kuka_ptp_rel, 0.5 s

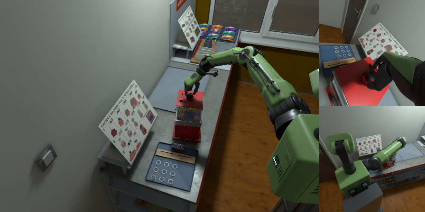R joints -53 101 52 54 81, 383 -640 338, 0 0 -100, 90 44 0, 19, tips 12 24 124, 17 73 126, 7 44 70, -10 41 62. Torso joints 912. Base. Camera 447 434 1210, 9 -73 -67, -99 -10 -2

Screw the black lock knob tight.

GRIP(0.0)
SET_thumb({thumb_x -3.5, thumb_y 15.2, thumb_z -0.2})
SET_index({index_x 4.9, index_y -14.8, index_z -1.3})
